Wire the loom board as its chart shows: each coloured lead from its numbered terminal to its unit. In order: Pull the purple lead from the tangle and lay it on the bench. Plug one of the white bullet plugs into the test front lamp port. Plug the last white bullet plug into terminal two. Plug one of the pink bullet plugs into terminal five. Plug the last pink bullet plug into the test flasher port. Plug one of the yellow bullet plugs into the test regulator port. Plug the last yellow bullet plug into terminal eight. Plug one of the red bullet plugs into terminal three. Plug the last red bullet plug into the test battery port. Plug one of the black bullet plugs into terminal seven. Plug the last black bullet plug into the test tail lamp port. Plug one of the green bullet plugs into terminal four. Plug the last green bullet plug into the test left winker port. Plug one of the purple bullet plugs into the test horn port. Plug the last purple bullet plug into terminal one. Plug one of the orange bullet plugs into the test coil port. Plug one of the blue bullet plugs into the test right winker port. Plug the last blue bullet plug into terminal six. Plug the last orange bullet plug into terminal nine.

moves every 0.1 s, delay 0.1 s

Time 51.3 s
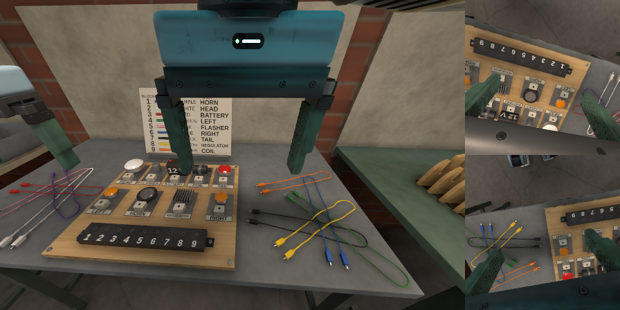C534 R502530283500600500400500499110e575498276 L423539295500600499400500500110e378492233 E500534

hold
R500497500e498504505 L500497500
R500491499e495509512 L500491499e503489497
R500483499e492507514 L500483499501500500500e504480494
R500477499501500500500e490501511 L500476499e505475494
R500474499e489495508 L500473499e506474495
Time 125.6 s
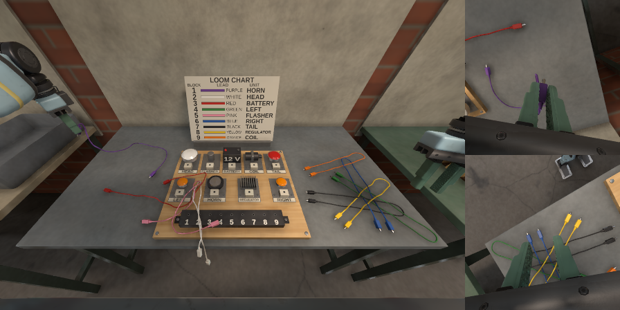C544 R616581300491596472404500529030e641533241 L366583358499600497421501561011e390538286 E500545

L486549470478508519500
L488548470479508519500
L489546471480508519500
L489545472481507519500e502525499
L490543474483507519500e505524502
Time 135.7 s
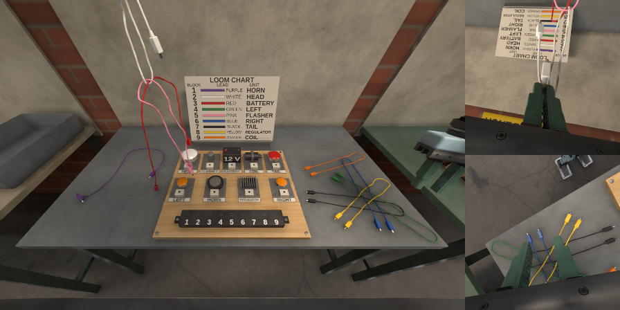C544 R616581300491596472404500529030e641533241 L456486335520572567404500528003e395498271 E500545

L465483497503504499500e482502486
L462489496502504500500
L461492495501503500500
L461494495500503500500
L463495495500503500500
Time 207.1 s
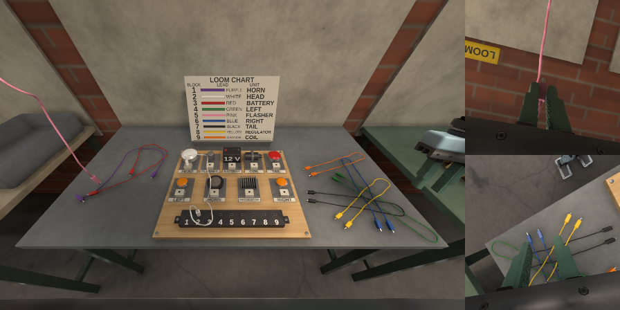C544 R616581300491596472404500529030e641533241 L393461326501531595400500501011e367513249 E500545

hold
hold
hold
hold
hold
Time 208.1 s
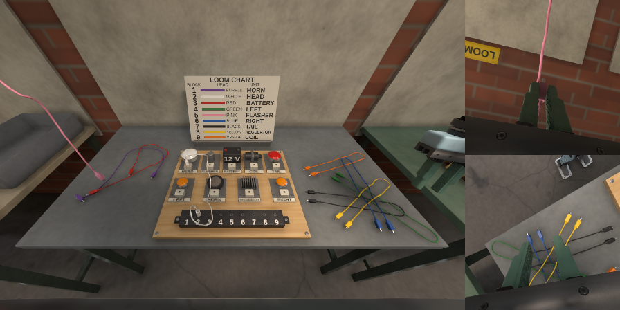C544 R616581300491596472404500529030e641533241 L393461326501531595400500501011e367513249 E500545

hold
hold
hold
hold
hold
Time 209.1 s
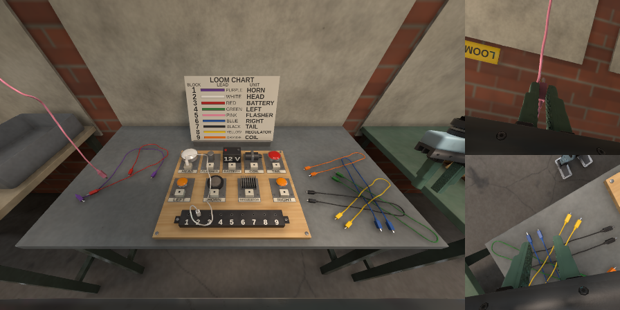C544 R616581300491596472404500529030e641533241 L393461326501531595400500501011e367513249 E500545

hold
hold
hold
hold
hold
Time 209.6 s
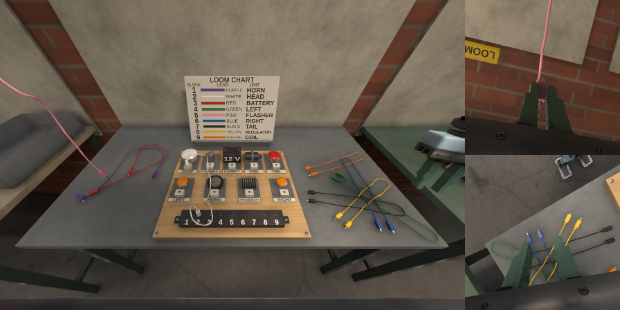C544 R616581300491596472404500529030e641533241 L393461326501531595400500501011e367513249 E500545

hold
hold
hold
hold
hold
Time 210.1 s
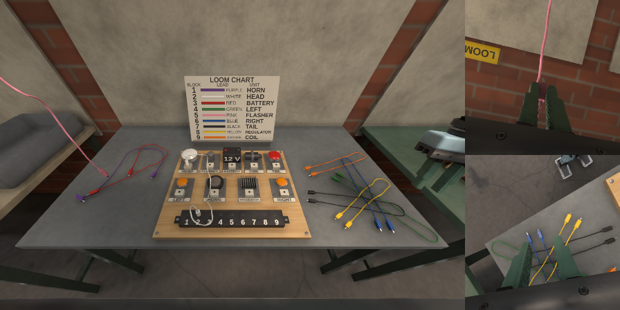C544 R616581300491596472404500529030e641533241 L393461326501531595400500501011e367513249 E500545

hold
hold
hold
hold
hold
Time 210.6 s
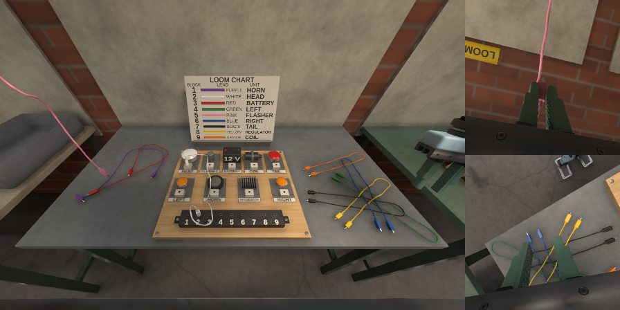C544 R616581300491596472404500529030e641533241 L393461326501531595400500501011e367513249 E500545

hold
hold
L500511500499500500500
L502523500498500500500
L510538501497499500500
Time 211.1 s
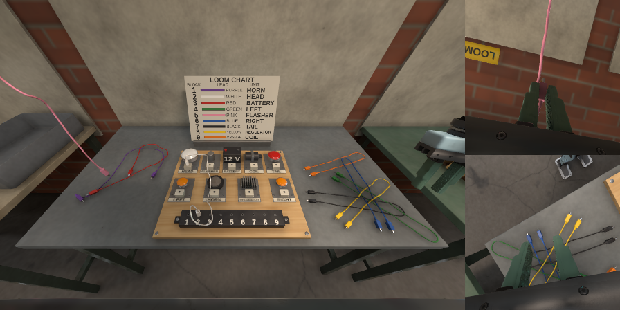C544 R616581300491596472404500529030e641533241 L393463326501532595400500501011e366514249 E500545

L520548501495499500500
L535547502494499500500
L548540503493499500500e504499509
L557531504493499500500e513488519
L561524505493499499500e520483527
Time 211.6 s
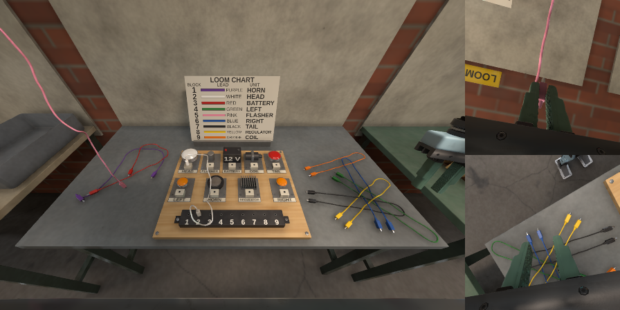C544 R616581300491596472404500529030e641533241 L407485327498540592400500498011e364521249 E500545

L562522505493500499500e526481532
L562521503493500500500e529482533
L560525502493499500500e532483532
L558529501493499499500e533486530
L556533498494499499500e533489528
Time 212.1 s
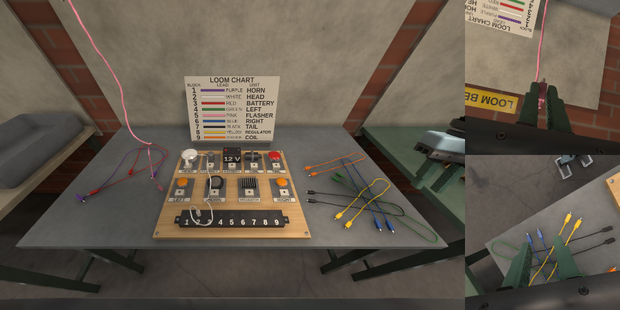C544 R616581300492596472404500529030e641533241 L439498328497551586400500496011e377512265 E500545

L553539496494499500500
L548544493493499500500
L544546491493499499500e529497520
L540550489494499499500e526494514
L536553487494500499500e526501516
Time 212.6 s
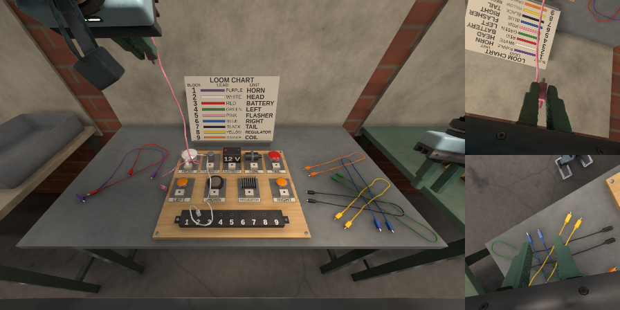C544 R616581300492596472404500529030e641533241 L466520325495560580400500494011e395509279 E500545

L532555485494500499500e526504516
L529557485494499499500e526502514
L525558484495499500500e527508516
L522559482495499500500e528517519
L521560482494499499500e528524520
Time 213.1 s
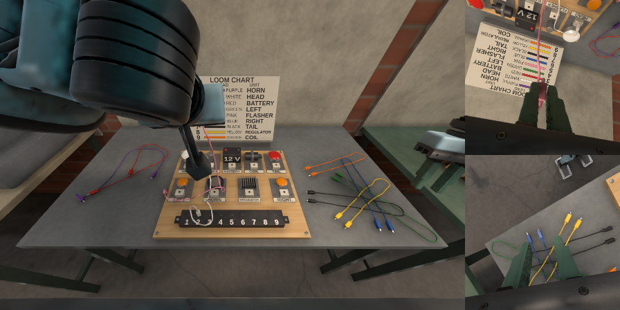C544 R616581300492596472404500529030e641533241 L483550318494568573400500492011e409510287 E500545

L521560483494499499500e529526519
L521560482495500500500e532529518
L521559482495500500500e533531515
L520560483495499499500e532536513
L517558486496499499500e527535510
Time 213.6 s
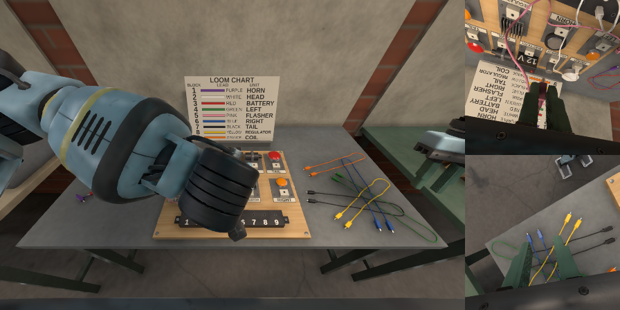C544 R616581300492596472404500529030e641533241 L494581308493574567400499490011e426525297 E500545

L512551489497500499500e521532506
L508544492497500500500e515528504
L504539495e511526502
L503537497498500500500e507523501
L501532499e505519500
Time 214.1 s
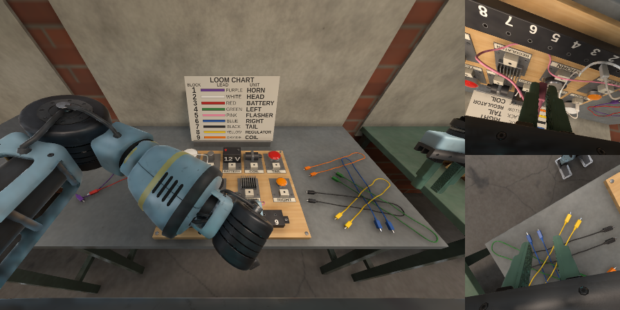C544 R616581300491596472404500529030e641533241 L500608303493578562401500489011e437541300 E500545

L500525500e503515500
L500514499
hold
hold
hold
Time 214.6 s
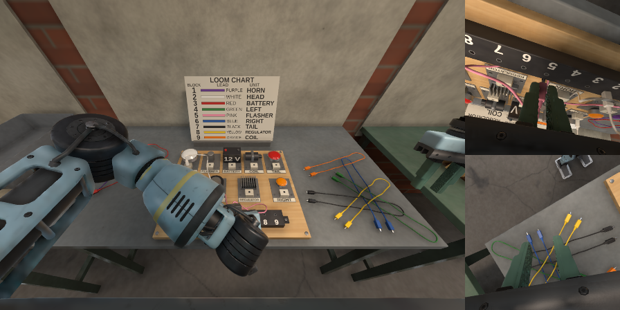C544 R616581300491596472404500529030e641533241 L500619302493579561401500489011e439548300 E500545

hold
hold
hold
hold
hold
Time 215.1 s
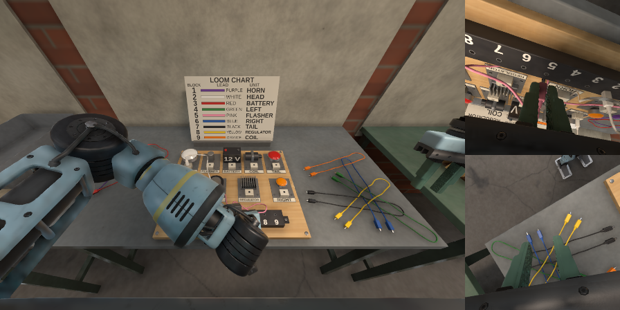C544 R616581300491596472404500529030e641533241 L500619302493579561401500489011e439548300 E500545

hold
hold
hold
hold
hold
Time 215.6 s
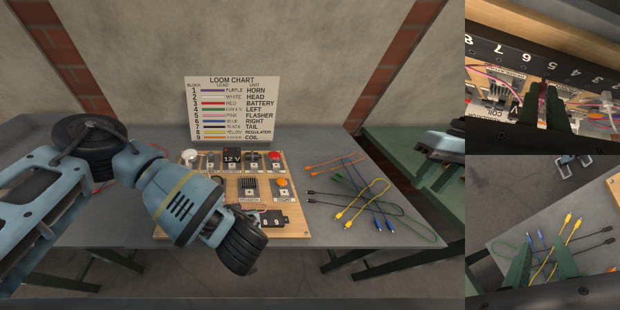C544 R616581300491596472404500529030e641533241 L500619302493579561401500489011e438548300 E500545

L498504502501499500500
L496509504
L497511503501500500500
L499510501
L500512500
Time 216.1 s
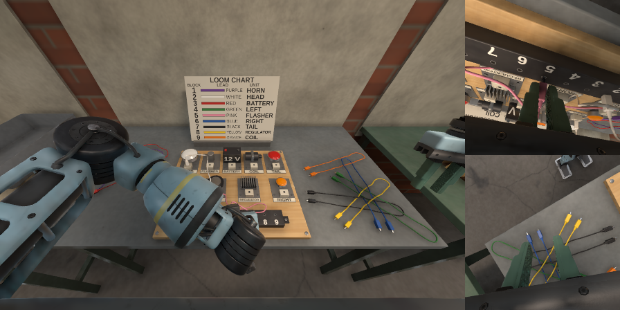C544 R616581300491596472404500529030e641533241 L499621304493578563401500488011e438550300 E500545

L500516500
hold
hold
L499502502
L499499502
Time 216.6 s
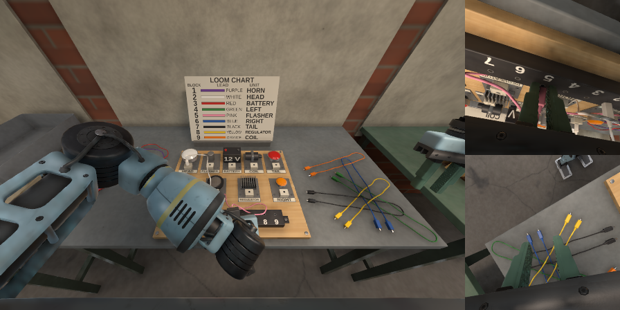C544 R616581300491596472404500529030e641533242 L499624303493577563401500489011e439552300 E500545

hold
hold
hold
L500500502
L500500501500500500510
L500500501500500500506
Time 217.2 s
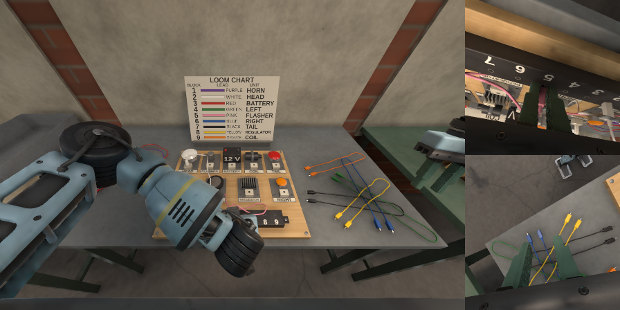C544 R616581300491596472404500529030e641533241 L499624303493578562401500489011e438552300 E500545

hold
hold
hold
L500497499e500494501
L500494499
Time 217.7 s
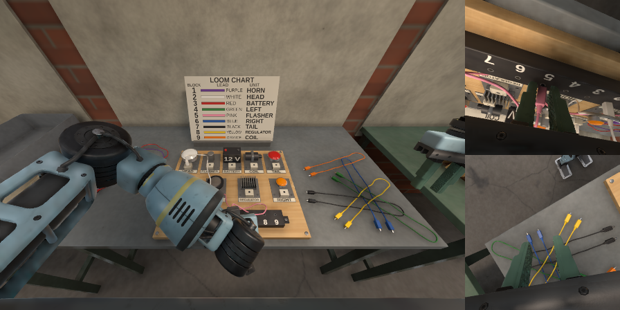C544 R616581300491596472404500529030e641533241 L499624303493578562401500489017e438552300 E500545

L501495500
hold
hold
L500500500500500500483
hold
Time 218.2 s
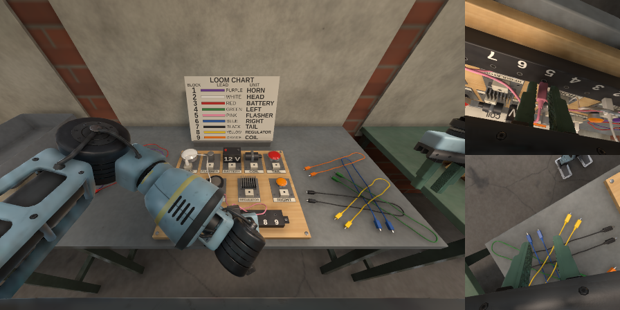C544 R616581300491596472404500529030e641533241 L499622303493578562401500489017e438550300 E500545

hold
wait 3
L500503500
L499506501
L499510501500500500500
L499512502
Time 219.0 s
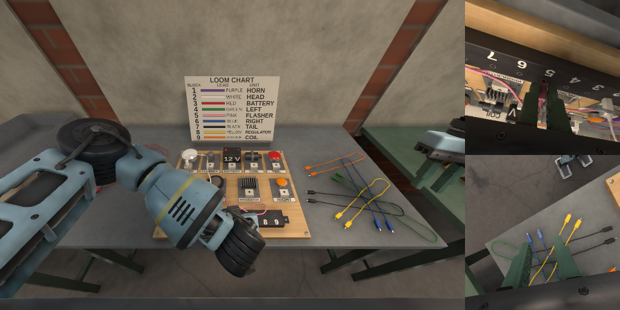C544 R616581300491596472404500529030e641533242 L499622303493578563401500489011e439550301 E500545

L499511502499500500500
hold
L499504501
L499501501
L499500501
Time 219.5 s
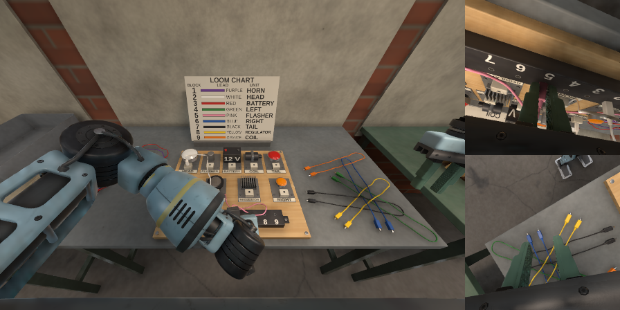C544 R616581300491596472404500529030e641533242 L499623303493577563401500489011e439551300 E500545

hold
hold
hold
L499500501500499501510
hold
L500500501501500500500
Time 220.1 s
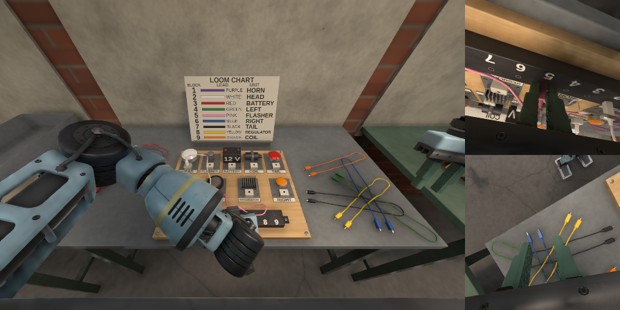C544 R616581300491596472404500529030e641533241 L499623303493578562401500489015e438551300 E500545

hold
L500498498
L501490494
L501481490499501500500e503487500
L500470488496504500500
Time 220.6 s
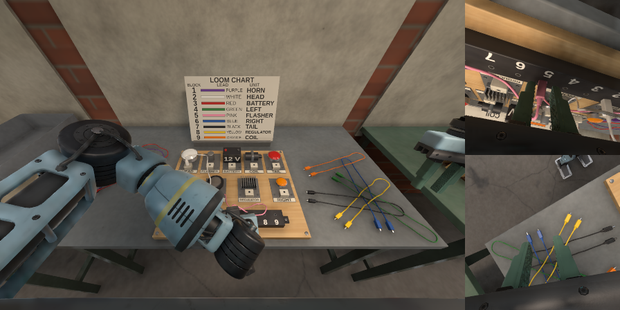C544 R616581300491596472404500529030e641533241 L499622302493577563401500489021e438551300 E500545

L497463489493508499507
L490464495489513500500
L484470502485519501500
L477480506482522501500
L472491507482522502500e440487483
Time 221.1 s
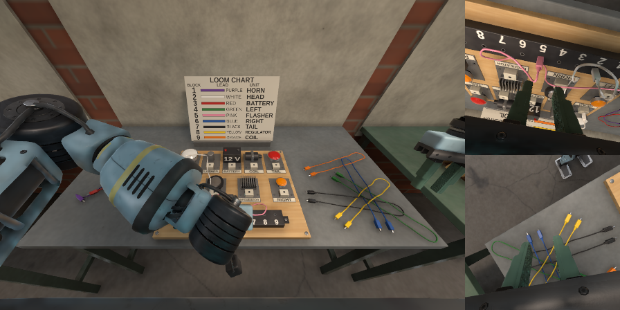C544 R616581300491596472404500529030e641533241 L495605299503587550400499508028e424538299 E500545

L469499507483522504500
L467502507483522506500
L465503508483522508500
L464503508484522509500
L464502508485522510500
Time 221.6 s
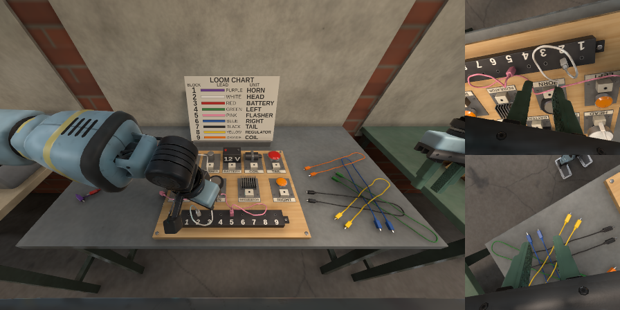C544 R616581300491596472404500529030e641533241 L479603302508598515412500547028e398534290 E500545

L463502508486522512500
L463502508487522513500
L463502509488523514500e503496501
L462501510489523515500e505493502
L462500510490522516500
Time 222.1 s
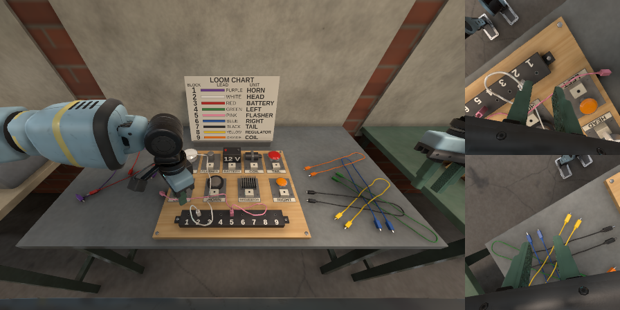C544 R616581300491596472404500529030e641533241 L459604307487599490438500578028e394535288 E500545

L461501511491522517500
L461500512493522518500
L462500513495522518500
L463500513496522518500e506493502
L463503514498523519500
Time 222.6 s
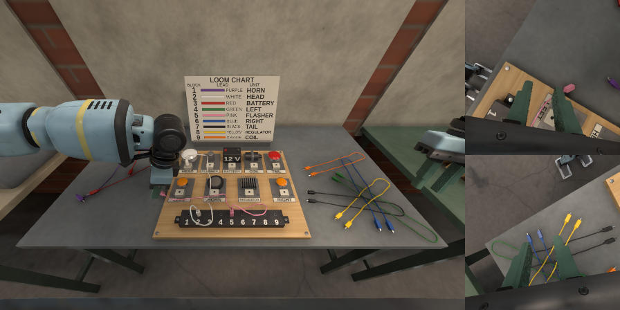C544 R616581300491596472404500529030e641533241 L439604313453587487474500596028e397533289 E500545

L466507514499523519500
L471513512500521518500
L476516511501519516500
L483515508502515512500
L490510505502509507500
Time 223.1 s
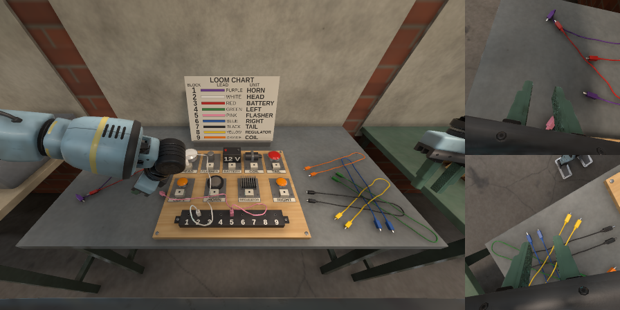C544 R616581300491596472404500529030e641533241 L421609320426567509512501599028e399533291 E500545

L495506503501505504500
hold
hold
hold
L502491500500501498500
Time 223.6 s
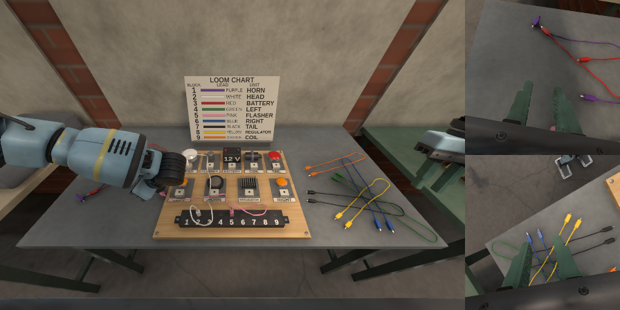C544 R616581300491596472404500529030e641533241 L419612322423561517522500598028e400535291 E500545

L504483500500503496500
L511477500498507492500e491480491
L519478500496512488500
L527486501495516485500
L531499500493517483500
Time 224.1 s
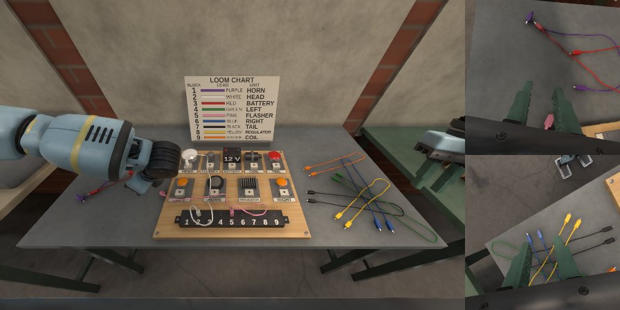C544 R616581300491596472404500529030e641533241 L423603322432570522532500595028e396527288 E500545

L532510499492518483500
L531519499491518483500
L525530498492515486500
L518536498493511490500e499517503
L511533499496507494500
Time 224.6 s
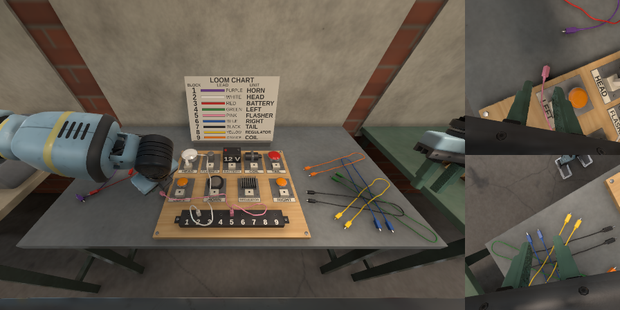C544 R616581300491596472404500529030e641533241 L439610321464589527559500580028e391531285 E500545

L506524500498504497500
L502512500
L500504500
L500500500
hold
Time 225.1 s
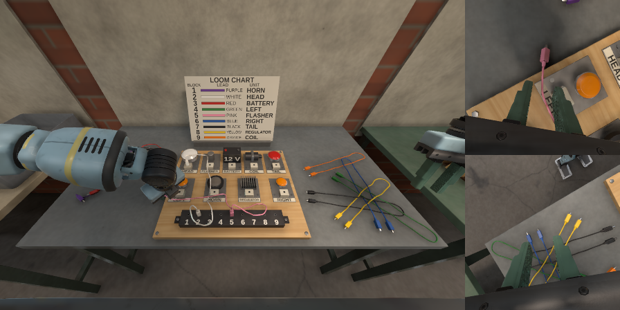C544 R616581300491596472404500529030e641533241 L442621321471592525565500576028e392536287 E500545

L499500500500500500494
L495503503502499502500
L490506507504498504500
L483510512506498508500
L477513516508497510500
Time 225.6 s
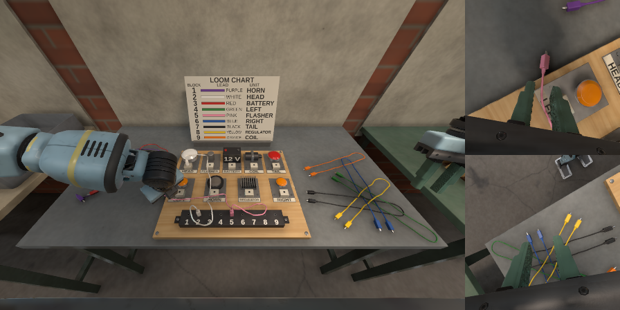C544 R616581300491596472404500529030e641533241 L439622323467590528564500577022e392537287 E500545

L478515515507497510500
L483515512506498508500e505514504
L490515507504499505500e500520501
L494515504
L497511502
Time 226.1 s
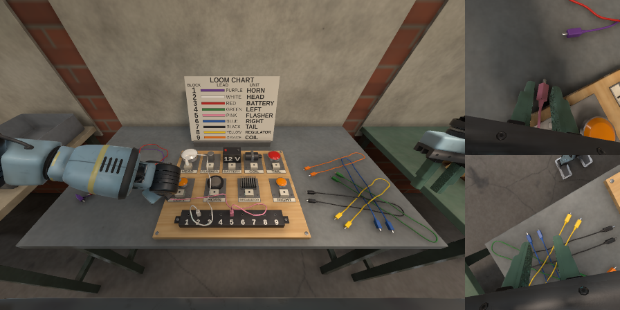C544 R616581300491596472404500529030e641533241 L431630329454581535561500579022e394544289 E500545

L499506501
hold
hold
L500500500500500500478
hold
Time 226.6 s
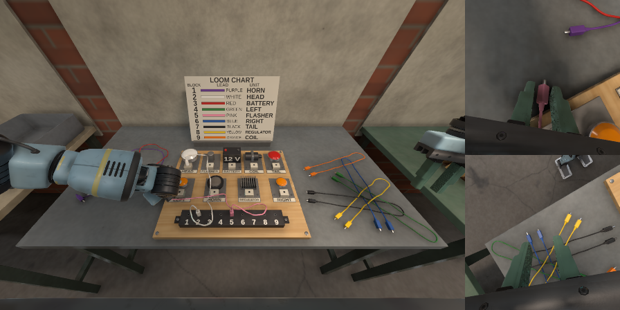C544 R616581300491596472404500529030e641533241 L430633330454581535561500579022e394546289 E500545

hold
hold
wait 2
L501491500499499498500
L503480501498497497500
L505466502496495494500
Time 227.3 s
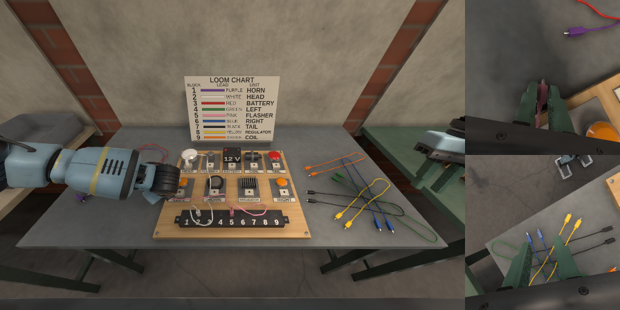C544 R616581300491596472404500529030e641533241 L430630330455582534560500580015e393546288 E500545

L507455503495493492500
L510447505493491489500
L514446508491489486500e496475494
L519449511491487483500e501478497
L524458514491485481500
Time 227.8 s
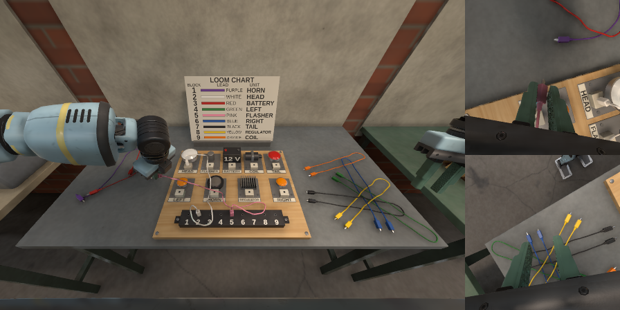C544 R616581300491596472404500529030e641533241 L436605332468593517546500589015e389534285 E500545

L527468517492485479500
L529477519493484479500
L530484521494484479500
L531489522496485478500
L531491523497485477500
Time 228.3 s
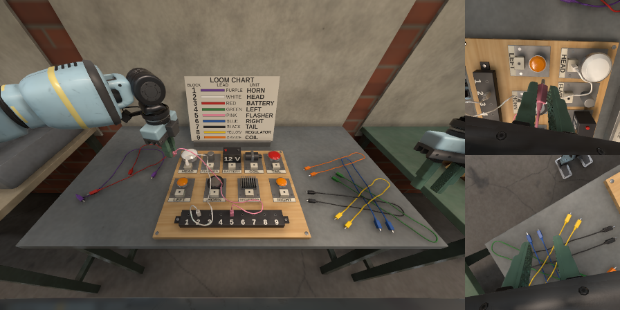C544 R616581300491596472404500529030e641533241 L451591342503600499519500598015e394532287 E500545

L530491524499484478500e506509505
L531493524500484478500e505510504
L531497524501484478500e502514502
L528510523503485478500
L524525521504486480500
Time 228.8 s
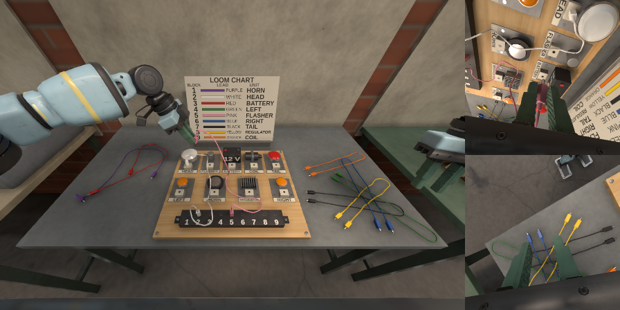C544 R616581300491596472404500529030e641533241 L468588354542590504490500599015e397539290 E500545

L516542515503489485500
L507552508502493491500
L503552503502496495500e499529497
L501543501502498497500e501521498
L501532500
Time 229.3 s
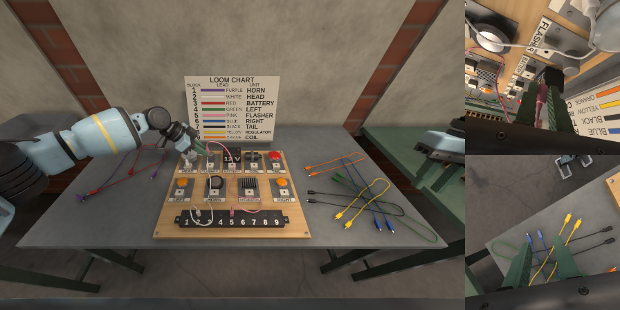C544 R616581300491596472404500529030e641533241 L475610360559579515475500597015e397555290 E500545

L500524500
L499513500
hold
hold
hold
L502504499500500497500
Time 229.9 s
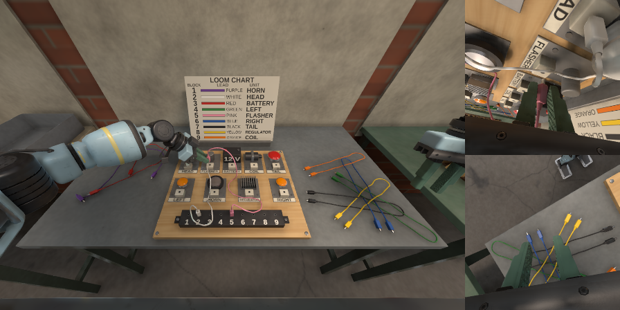C544 R616581300491596472404500529030e641533241 L475619360560579516475500597015e398561289 E500545

L502509498501500495500
L501512498
L500509500501500498500
L500505500
hold
